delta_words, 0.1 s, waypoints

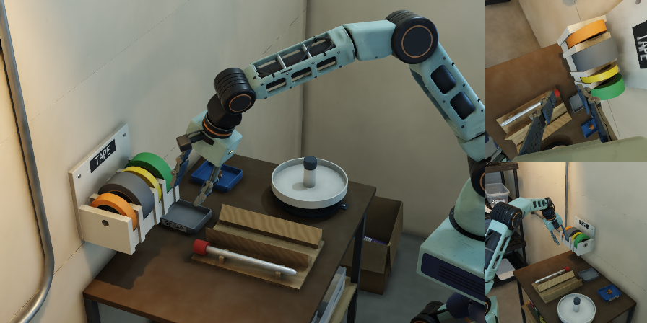R -124 934 1300, -36 92 16, -77 -39 50, 53. Base. Camera 1176, -1 56 83, 100 1 0

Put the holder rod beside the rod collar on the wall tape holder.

R right 15 down 15 tipaway 4 ccw 12 tipright 5 B500500500
